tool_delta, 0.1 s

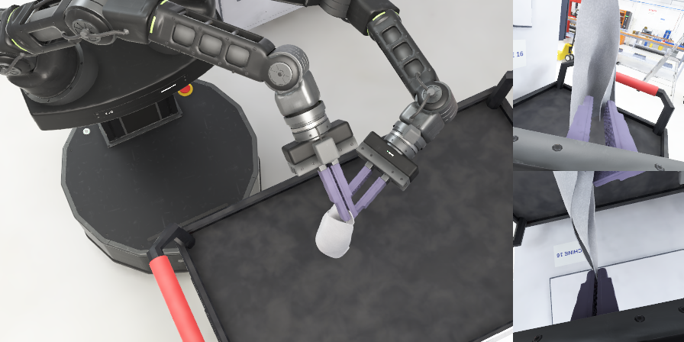R 86 1347 504, 38 58 -73, 89 -1 45, 2. L 93 1488 559, -66 23 -71, -73 1 68, 18. Camera 2539, -4 92 39, 100 5 0

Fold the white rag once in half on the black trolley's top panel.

R500500500500500500498 L500500500500500500500
